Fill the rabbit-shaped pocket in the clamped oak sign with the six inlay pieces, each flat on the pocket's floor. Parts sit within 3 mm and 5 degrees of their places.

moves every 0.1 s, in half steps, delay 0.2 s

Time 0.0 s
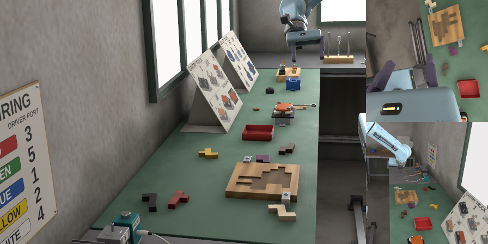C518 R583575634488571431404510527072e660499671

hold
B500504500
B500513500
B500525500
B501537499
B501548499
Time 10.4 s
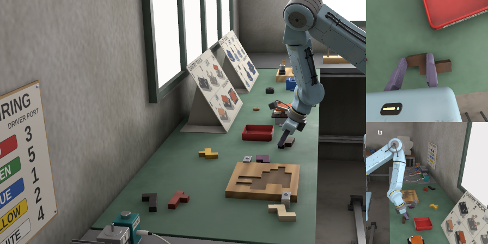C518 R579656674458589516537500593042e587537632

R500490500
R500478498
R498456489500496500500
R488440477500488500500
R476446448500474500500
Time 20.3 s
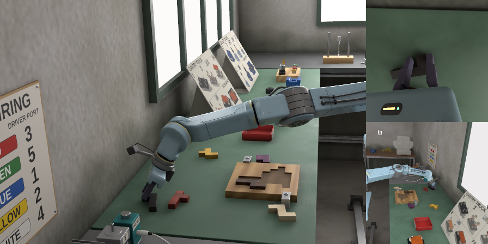C518 R463655577447585499498501600029e570597581

hold
hold
hold
hold
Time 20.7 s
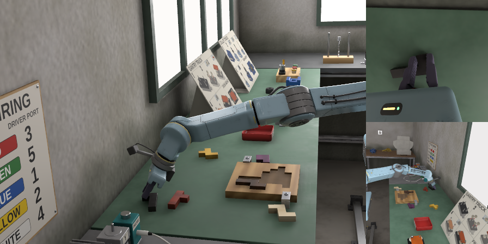C518 R463655577447585499498501600020e570596581

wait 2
R500490500
R500478500
R508456500
R518442504500502500500
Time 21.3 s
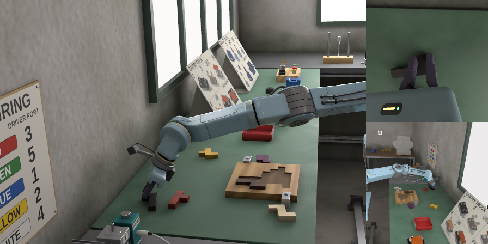C518 R463653577447585499498501600020e570595581

R534450505
R549472508500504500500e534432446
R559484510500506498500
R569490512500506498500
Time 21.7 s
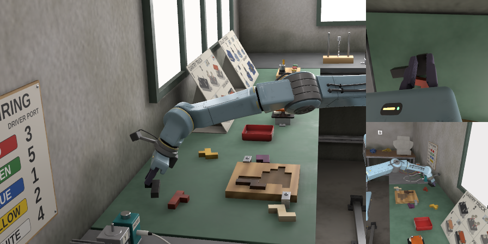C518 R469644578447585499499501600020e576580572

R581496515500506500500
R593498515500506500500
R601500517500508498500
R605502518500508498500
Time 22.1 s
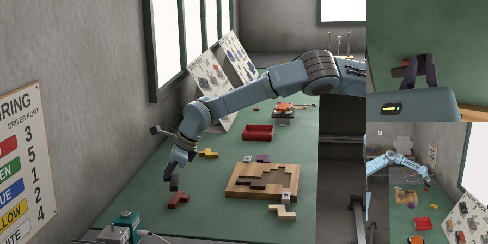C518 R485642581447585501504501600020e586564564

R607500518500508500500e548424494
R606500520500510500500e546428503
R603502517500508498500e543436507
R602502519500508498500e548456485
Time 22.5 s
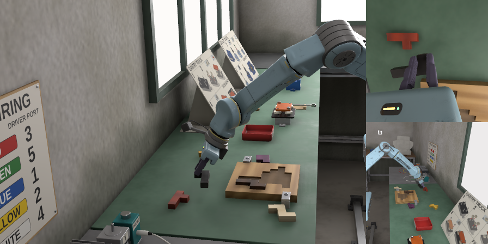C518 R508642585447585504509501600020e596547563

R605500518500508500500e553478460
R605500518502508500500e558490447
R604500520502508500500e558498447
R602500519500510500500e555500450
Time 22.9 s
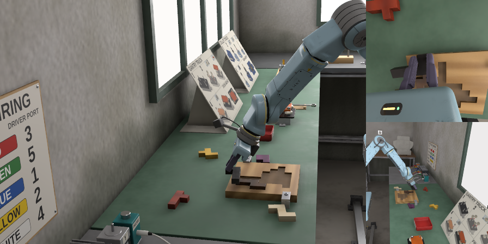C518 R531642589448585507515501599020e608540556

R605500518500510500500e557502453
R594506518500508500500e548508457
R579514514500506500500e532520462
R551520509e517526469
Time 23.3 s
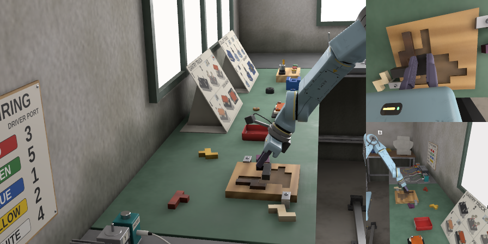C518 R553642593448585511522501598020e619541546

R525524505e501530476
R508520502e493526486
R500510500
hold
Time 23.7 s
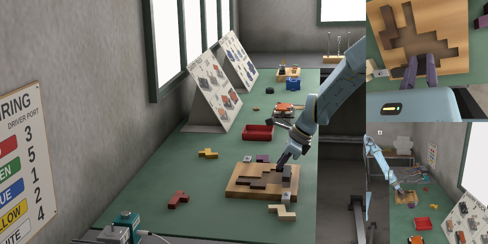C518 R563647595449585512524501597020e621546540

hold
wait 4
R500502502500502500500
R500504502
R500508502
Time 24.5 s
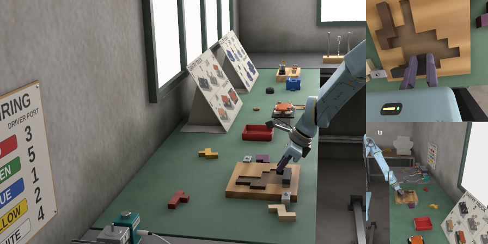C518 R563647595449585512524501597020e620547540

R499508504
R499508504
R500508502
R500506498
